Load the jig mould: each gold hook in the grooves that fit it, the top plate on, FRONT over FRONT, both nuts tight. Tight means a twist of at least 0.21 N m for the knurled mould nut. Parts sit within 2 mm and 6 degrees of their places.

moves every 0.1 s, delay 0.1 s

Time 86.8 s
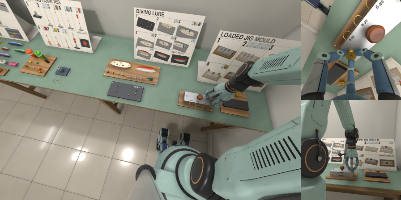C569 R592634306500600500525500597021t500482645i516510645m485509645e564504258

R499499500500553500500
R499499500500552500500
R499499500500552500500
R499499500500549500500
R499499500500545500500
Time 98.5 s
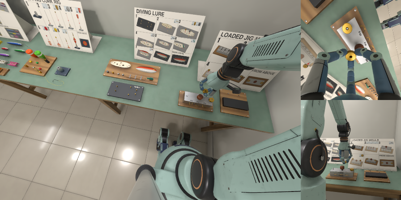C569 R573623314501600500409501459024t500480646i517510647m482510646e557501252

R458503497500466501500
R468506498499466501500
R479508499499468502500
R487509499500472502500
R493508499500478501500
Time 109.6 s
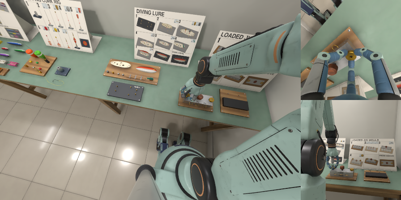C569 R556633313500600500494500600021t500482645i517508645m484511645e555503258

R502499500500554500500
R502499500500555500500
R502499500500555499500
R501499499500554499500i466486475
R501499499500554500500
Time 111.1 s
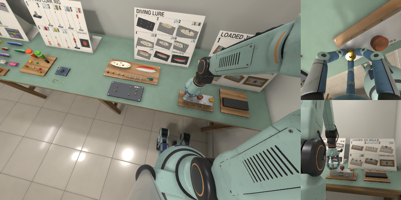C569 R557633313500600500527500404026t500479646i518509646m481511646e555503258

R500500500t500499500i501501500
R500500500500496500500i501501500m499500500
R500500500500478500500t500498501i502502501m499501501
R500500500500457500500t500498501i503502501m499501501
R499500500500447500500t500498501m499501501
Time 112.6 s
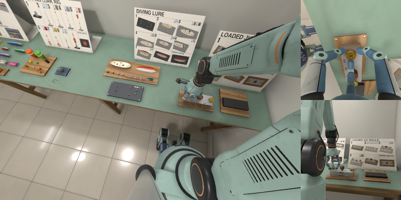C569 R556633313500600500566500575036t500474647i522513646m478513647e555503258

R500500500499446500500
R500500500499446500500
R500500500500445501500
R500500500500446501500
R500500500500446500500
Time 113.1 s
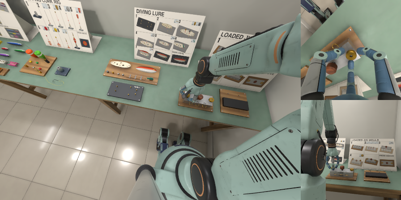C569 R556633313500600500469500595036t500474647i522513646m478513647e555503258

R500500500500446500500
R500500500500445500500
R500500500500445500500
R500500500500445500500
R500500500499445500500
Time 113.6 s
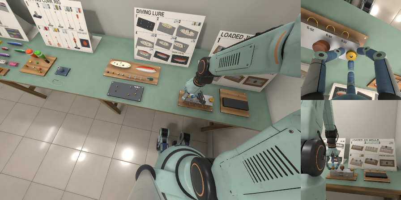C569 R556633313500600500401500514036t500474647i522513646m478513647e555503258

R500500500499446500500
R500500500500446501500
R500500500500446501500t500505500i496498500m504498500
R500500500500446500500
R500500500500449500500t500505500i496498500m504497500
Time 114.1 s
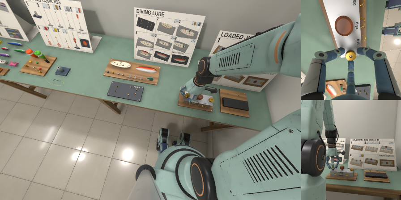C569 R556633313500600500429500429034t500475647i522512646m478513647e555503258

R500500500500468501500t500505500i496498500m504497500
Rt500501500i499499500m501499500
R500500500500498500500t500511495i487492493m514493493
Rt500518490i478487486m523488485
R500500500500504500500t500518490m524487485
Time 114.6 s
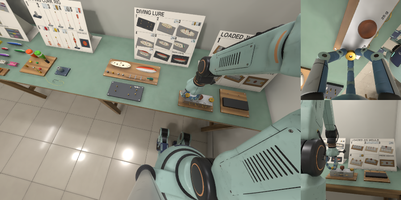C569 R556633313500600500471500404024t500480647i517510646m482510647e555503258

R500499500500523500500t500517491m522488486
R500499499500543499500t500518491i477488486m524487485
R500499499500553499500t500520489i474487483m526485482
R500499500500554500500t500523487i471485480m529483479
R500499500500555500500t500526484i469483476m532482475
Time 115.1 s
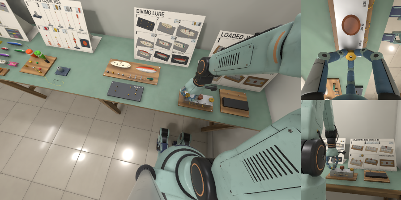C569 R556633313500600500426500432022t500482646i516509645m483510646e555503258

R500499500500555499500t500527483i467482474m534481473
R500499500500555499500t500526484
R500499500500555500500
R500499500500555500500m533481474
R500499500500555499500
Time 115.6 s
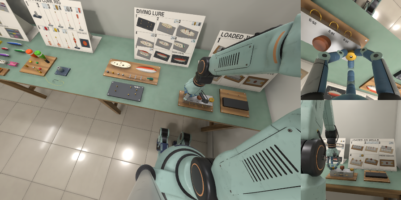C569 R556633313500600500404500528021t500482645i516509645m484510645e555503258

R500499500500555499500
R500499500500554500500
R500499500500554500500
R500499500500554499500
R500499500500555499500i466484475
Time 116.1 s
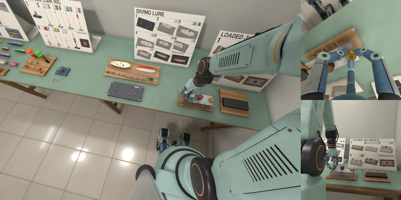C569 R556633313500600500474500597021t500482645i517509645m484510645e555503258

R500499500500555500500
R501499500500554500500
R501499500500555499500
R501499500500555499500
R501499500500554500500
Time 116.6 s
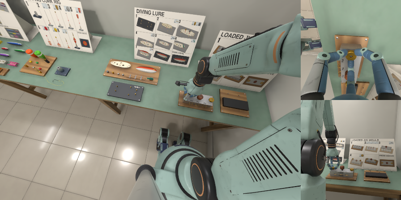C569 R556633313500600500570500572021t500482645i516509645m484509645e555503258

R501499500500554500500
R501499500500555499500
R501499499500555499500
R501499499500555500500
R501499499500554500500
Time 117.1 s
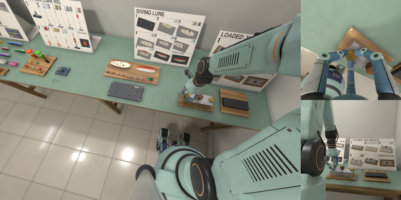C569 R556634313500600500598500478021t500482645i516509645m484509645e555503258

R500499499500554499500t500520489i473487483m526485482
R500499499500554499500t500507497i490495496m510494496
R500499499500550500500t500499500i501500500m499500500
R500499499500532500500t500497500i502501500m498501500
R500500499500512500500t500497499i503502499m497502499
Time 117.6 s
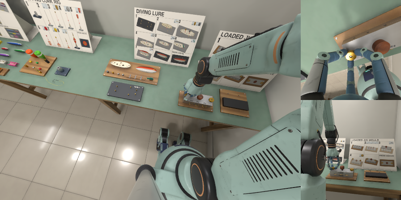C569 R556633313500600500534500406023t500480646i517509646m483510646e555503258

R500500500
Rm498501500
R500500500500495500500t500499500i501501500
R500500500500477500500t500498501i501502501m498501501
R500500500500457500500t500498501i502502501
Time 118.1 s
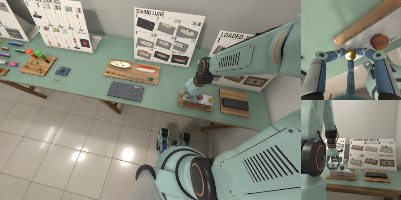C569 R556633313500600500531500405030t500477645i520511645m480511646e555503258

R500500500500447500500t500498501
R500500500500446500500t500498501
R500500500499446501500
R500500500499445501500m499501500
R500500500500445500500
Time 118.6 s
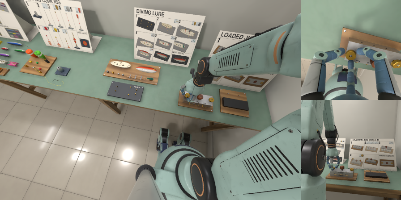C569 R556633313500600500596500473035t500474647i522513646m478512646e555503258

R500500500500446500500i501500501
R500500500500445501500
R500500500500446501500
R500500500500446501500
R500500500500446500500
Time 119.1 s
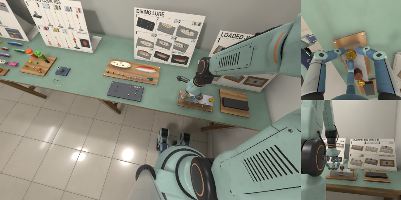C569 R556633313500600500579500561036t500474647i523513647m477513646e555503258

R500500500500445500500
R500500500500445500500
R500500500500445501500
R500500500499445501500
R500500500500446500500
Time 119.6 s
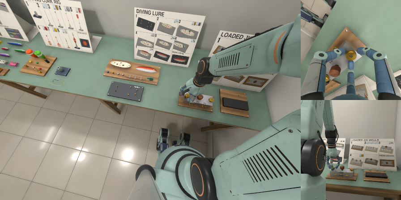C569 R556633313500600500489500599036t500474647i523513647m477513646e555503258

R500500500500446500500
R500500500500446500500
R500500500500445500500
R500500500500446500500
R500500500500446500500
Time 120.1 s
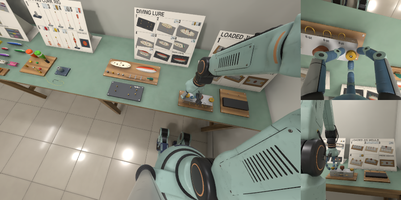C569 R556633313500600500409500542036t500474647i523513647m477513646e555503258

R500500500500446501500
R500500500499445501500
R500500500500445500500
R500500500500445500500t500505500i495498500m504498500
R500500500500445500500
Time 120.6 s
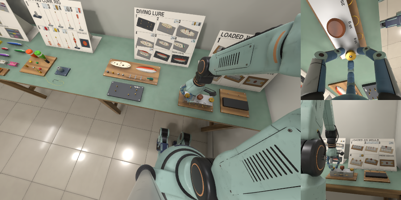C569 R556633313500600500417500445036t500474647i523513647m477513646e555503258

R500500500500449500500t500505500i495497500
R500500500500468500500t500505500i495497500m504498500
Rt500501500m504498500
Rt500502499i498499499m501500500
Rt500512494i486492492m513492493
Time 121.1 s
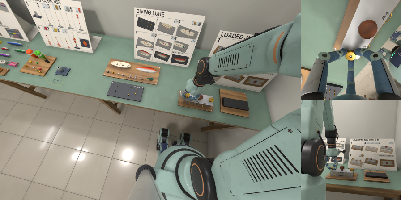C569 R556633313501600500472500404025t500479647i517510647m482511647e555503258

R500500500500504500500t500521489i475486483m524486485
R500500500500523500500t500523488i473484481m526485482
R500499500500543500500t500523487i473484480m527484481
R500499500500552500500t500524487i472484480m527483481
R500499500500554500500
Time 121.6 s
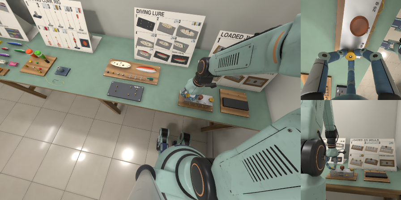C569 R556634313500600500434500425021t500481646i516508646m484511646e555503258

R500499500500554499500i471484479m527482480
R500499500500555499500
R500499500500555500500
R500499500500554500500
R500499500500554499500i472484480m526481481
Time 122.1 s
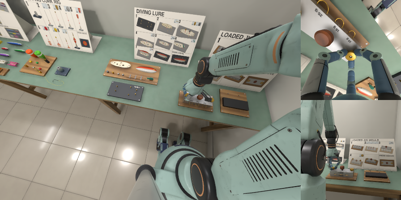C569 R556634313500600500400500507021t500482646i516509646m484511646e555503258

R500499500500554499500
R500499500500555500500
R501499500500555500500
R501499500500554499500
R500499500500554499500
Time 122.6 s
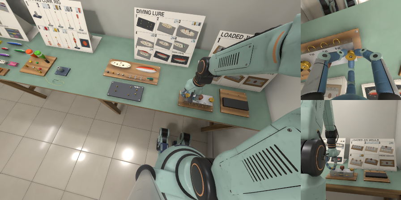C569 R556634313500600500464500593021t500482646i516509646m484511646e555503259

R501499500500554500500
R501499500500555500500
R501499500500555499500
R501499499500555499500
R501499499500554499500
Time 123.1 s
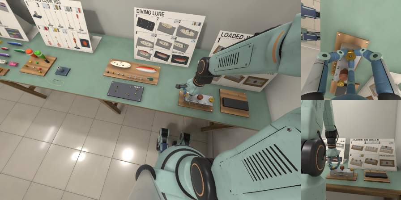C569 R556634313500600500560500580021t500482646i516508646m484510646e555503259

R500499499500554500500t500522487i472485480m525481481
R500499499500554500500
R500499499500554499500
R500499499500555499500
R500499499500554500500t500524486i471484479m526480479
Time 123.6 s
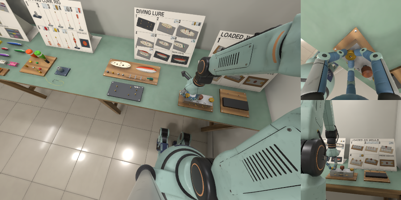C569 R556634313500600500600500491021t500481646i516509646m484510646e555503259

R500499499500555500500
R500499499500555499500t500519490i476487485m522484485
R499499499500554499500t500507497i491495496m508494496
R499499499500550500500t500499500i501500500m499501500
R499499500500532500500t500497500i502502500m497501500
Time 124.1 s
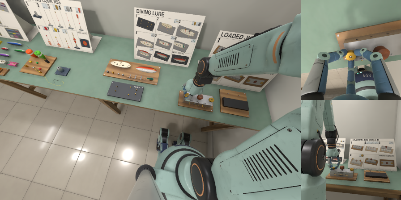C569 R556634313500600500553500415022t500481646i516509646m484510646e555503258

R500500500500512500500t500496500i503503500m496502500
R500500500
hold
R500500500500496500500t500499500i503501500
R500500500500477500500t500498500m498500500
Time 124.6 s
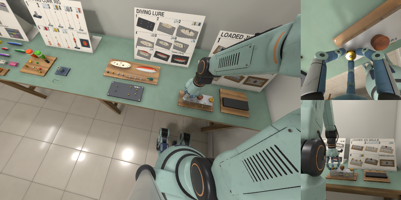C569 R556633313500600500527500404031t500476646i520512646m480513646e555503258

R500500500500457500500i502501500
R499500500500448500500
R500500500500445500500
R500500500500445500500
R500500500499445501500
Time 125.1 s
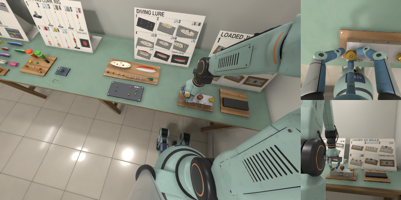C569 R556634313500600500584500446035t500474646i522513647m478513646e555503258

R500500500499446501500
R500500500500447501500
R500500500500446500500
R500500500500446500500
R500500500500446501500
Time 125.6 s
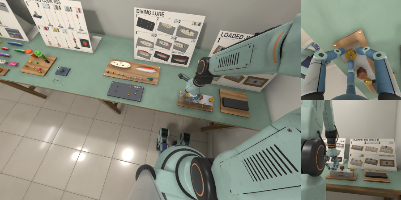C569 R556634313500600500590500545035t500474646i522513647m478513646e555503259

R500500500500446501500
R500500500500446500500
R500500500500445500500
R500500500500445501500
R500500500500446501500
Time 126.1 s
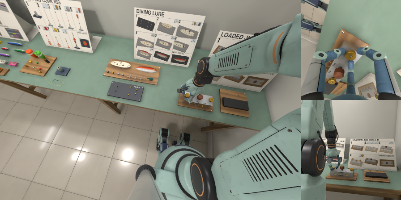C569 R556634313500600500509500600035t500474646i522513647m478513646e555503258

R500500500500446500500
R500500500500445500500
R500500500500445500500
R500500500500446500500
R500500500500446500500
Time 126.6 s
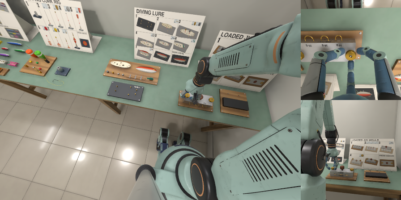C569 R556634313500600500414500551035t500474646i522513647m478513646e555503258

R500500500500446500500
R500500500500445500500
R500500500500445500500
R500500500500446500500
R500500500500446500500t500504500i496498500m503498500
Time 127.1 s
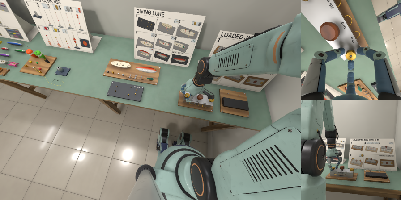C569 R556634313500600500407500462035t500474646i522513647m478513646e555503258

R500500500500446500500
R500500500499449500500t500504500i496498500
R500500500499468500500t500504501i496497500m503498501
R500500500500489501500t500504500i496498500m503498500
Rt500499500i500499500m504498500
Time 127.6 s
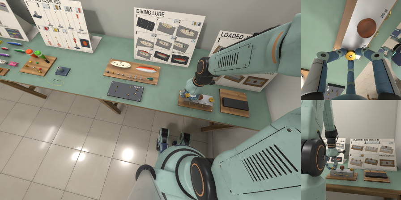C569 R556634313501600500470500405027t500479647i518511647m481511646e555503259

R500500500500500500500t500506497i492495496m507496497
Rt500516492i480488488m518490489
Rt500520490i477486485m521488486
R500500500500504500500m521488487
R500499500500522500500t500519491i477486485m521488487
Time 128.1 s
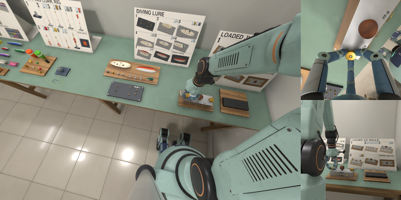C569 R556634313500600500471500404022t500481646i516510646m484509646e555503259

R500499500500541500500t500519490i476485484m522487486
R500499500500550499500t500521489i474484482m524486484
R500499500500552499500t500523487i471482479m527485481
R500499500501553500500t500526485i469481476m529483478
R500499500501553500500t500527484i468480474m530482477
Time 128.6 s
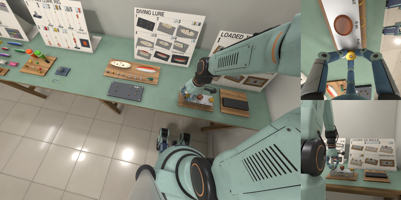C569 R556634313500600500411500455021t500481646i516510646m484509645e555503258

R500499500500552500500
R500499500499552500500m530483477
R500499500500553499500
R500499500500553499500
R500499499500552500500
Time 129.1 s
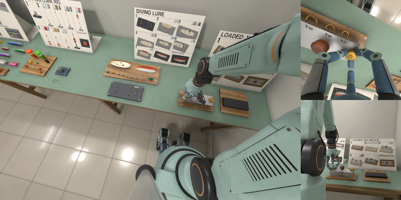C569 R556634313500600500409500541021t500481646i516510646m484509645e555503259

R500499500500552500500
R500499500500552500500
R500499500500553499500
R500499500500553499500
R499499500500553500500
